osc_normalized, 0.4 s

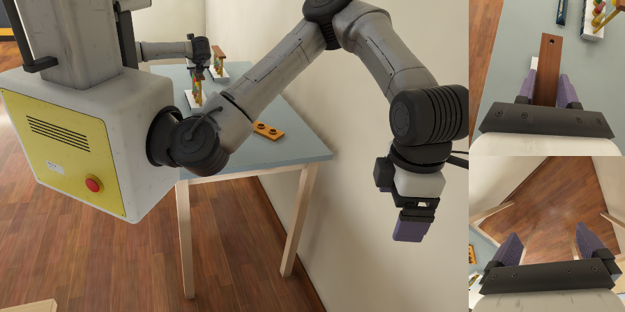R 36 -607 308, 9 -12 -99, -96 -27 -6, 94. L 733 193 168, 54 47 -70, 66 -75 0, 37. Base. Camera -409 -503 658, 75 32 -58, 42 -90 5

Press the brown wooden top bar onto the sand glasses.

[0.000, 0.000, 0.000, 0.000, 0.000, 0.000, -1.00, 0.001, 0.002, -0.025, 0.000, 0.000, 0.000, 0.46, 0.000, 0.000, 0.000]
